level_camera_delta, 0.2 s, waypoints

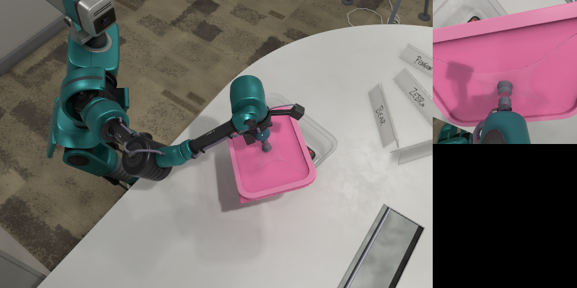R 112 796 473, 31 94 -13, 21 -20 -96, 0. Camera 950, -1 85 52, 100 1 0

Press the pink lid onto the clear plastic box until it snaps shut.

R516504526498482504500
